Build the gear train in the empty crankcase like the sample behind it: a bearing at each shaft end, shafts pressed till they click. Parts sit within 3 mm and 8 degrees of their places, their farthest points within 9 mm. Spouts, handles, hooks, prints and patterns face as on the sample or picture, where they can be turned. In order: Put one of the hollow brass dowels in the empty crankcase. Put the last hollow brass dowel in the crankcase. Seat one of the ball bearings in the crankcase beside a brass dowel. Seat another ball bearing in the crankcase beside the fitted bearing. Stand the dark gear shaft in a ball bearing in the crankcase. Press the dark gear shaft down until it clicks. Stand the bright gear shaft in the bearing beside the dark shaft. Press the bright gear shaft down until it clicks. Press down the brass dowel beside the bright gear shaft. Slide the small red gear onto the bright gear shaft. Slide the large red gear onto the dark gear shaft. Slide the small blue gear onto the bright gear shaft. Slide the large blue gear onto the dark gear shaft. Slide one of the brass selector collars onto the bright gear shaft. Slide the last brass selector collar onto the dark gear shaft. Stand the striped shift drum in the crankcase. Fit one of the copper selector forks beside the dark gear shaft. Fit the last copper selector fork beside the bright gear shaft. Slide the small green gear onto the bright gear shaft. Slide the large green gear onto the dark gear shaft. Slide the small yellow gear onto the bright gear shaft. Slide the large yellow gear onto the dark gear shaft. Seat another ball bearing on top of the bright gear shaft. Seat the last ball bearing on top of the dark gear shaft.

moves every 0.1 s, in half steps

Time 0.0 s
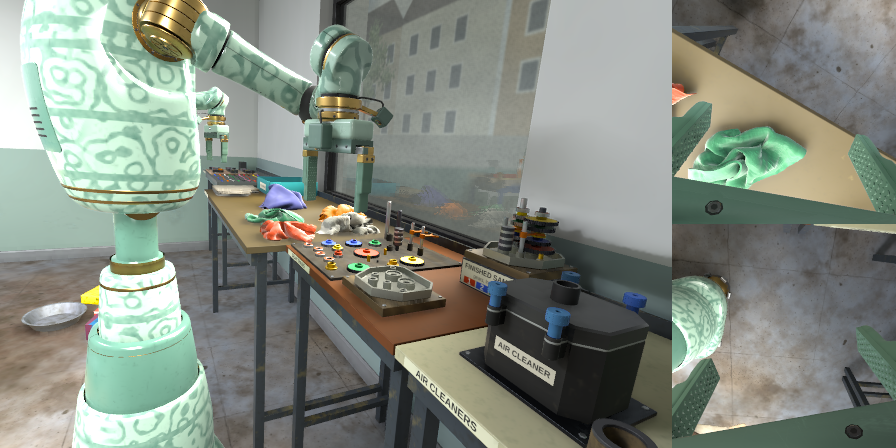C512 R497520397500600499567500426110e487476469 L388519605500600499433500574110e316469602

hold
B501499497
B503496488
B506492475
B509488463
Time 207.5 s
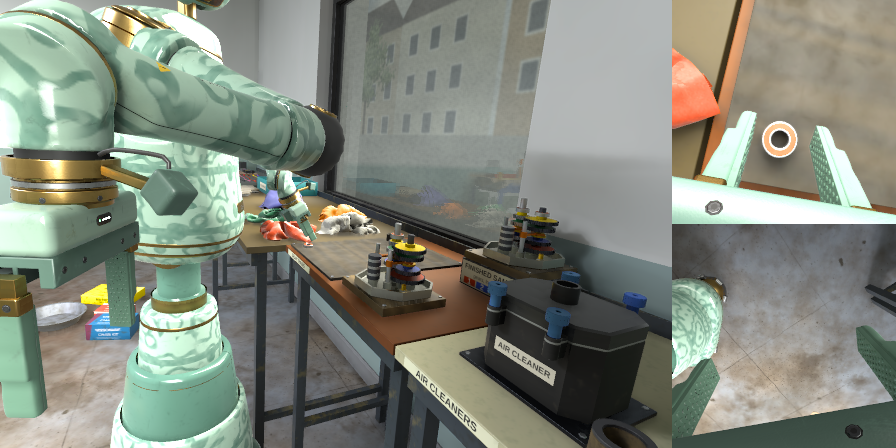C512 R448542319499600500503500400110e489495378 L482573544545587521541501409044e432496594

hold
hold
hold
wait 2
L502500498
hold
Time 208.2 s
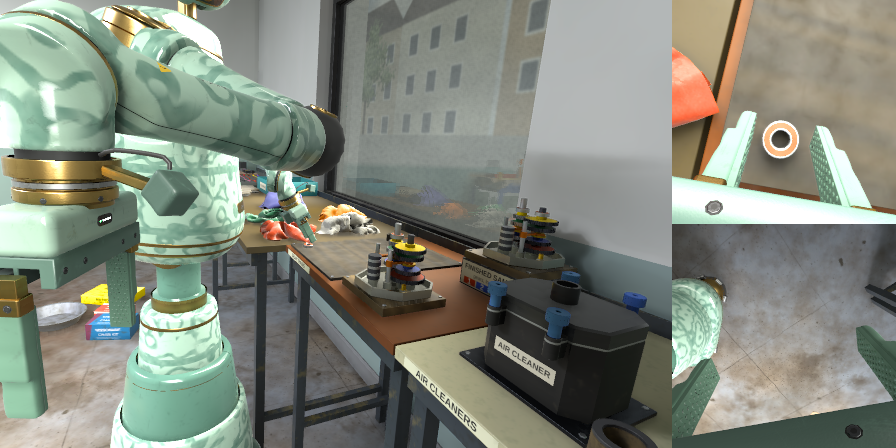C512 R448542319499600500503500400110e489495378 L482574544545587521541501409044e432497594

hold
hold
L498504500
L496510500
L498518500
L498520500
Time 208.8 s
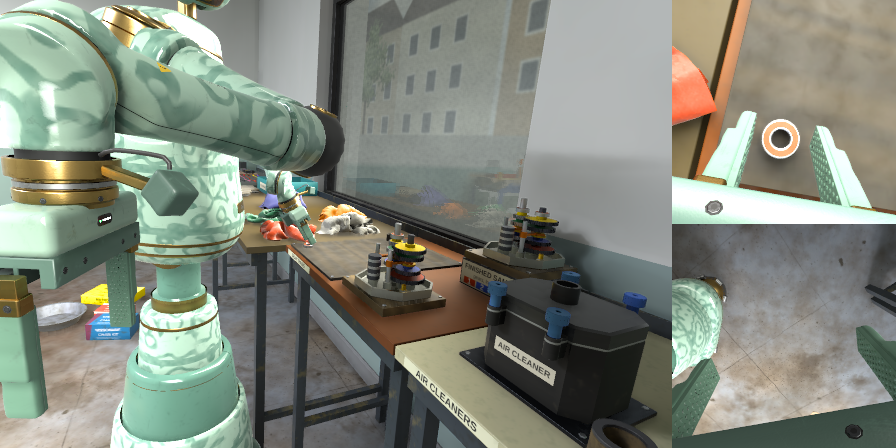C512 R448542319499600500503500400110e489495378 L482576544545587521541501409044e432498593

L498516500
L500508500
hold
hold
L500500500500500500460
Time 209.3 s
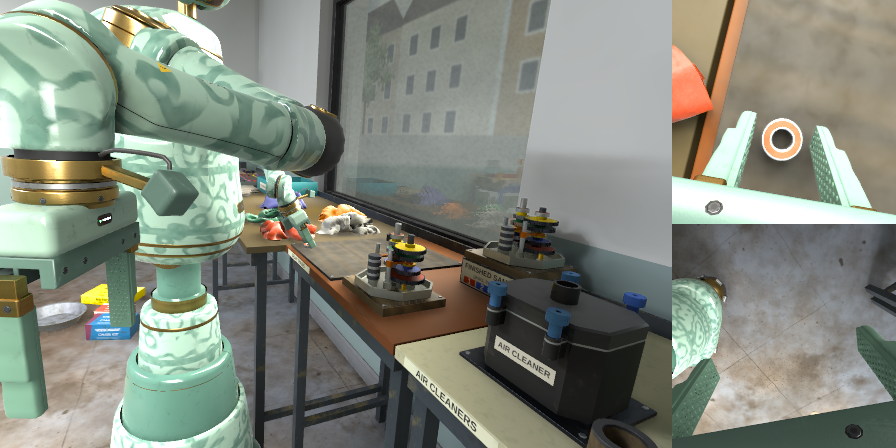C512 R448542319499600500503500400110e489495378 L482578544545587521541501409044e432499593

L500500500500500500460
L498498500500500500460
L498498500500500500490
L500498500500500500490
L500486498500500500490
L504470494
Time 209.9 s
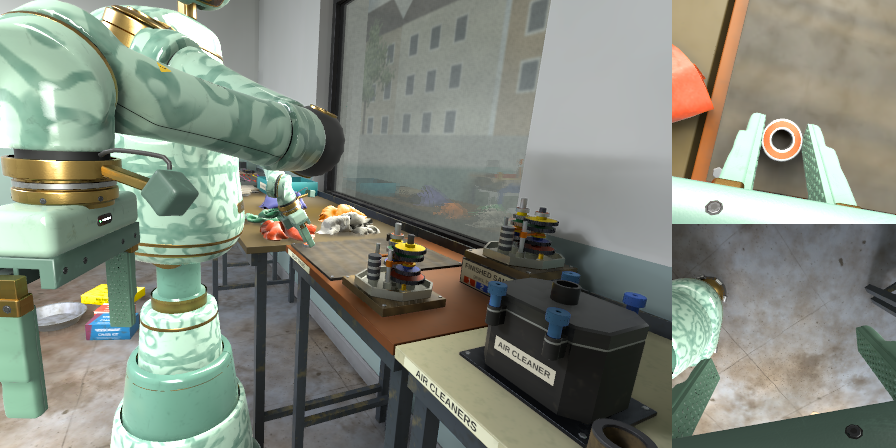C512 R448542319499600500503500400110e489495378 L482577543545587521541501409031e432499593

L518458476
L532452452
L546450434
L555454424
L557456420e574540443
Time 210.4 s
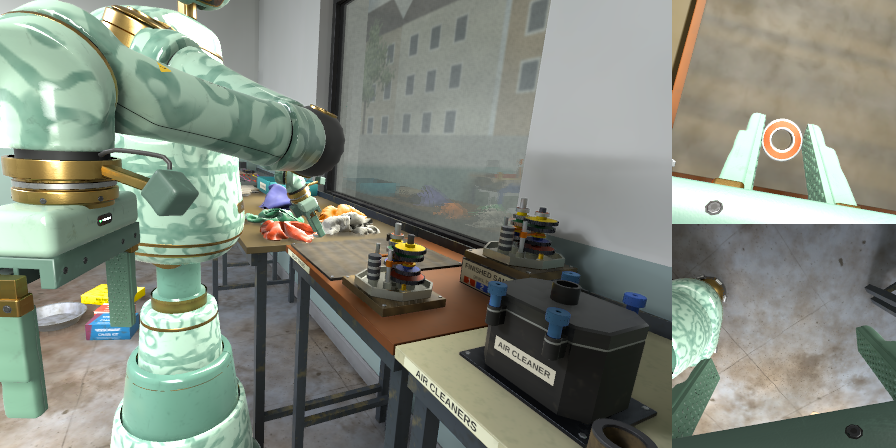C512 R448542319499600500503500400110e489495378 L492565530545587521541501409031e442505586

L557458420e578534435
L557458418
L557458418
L557456420
L555456420
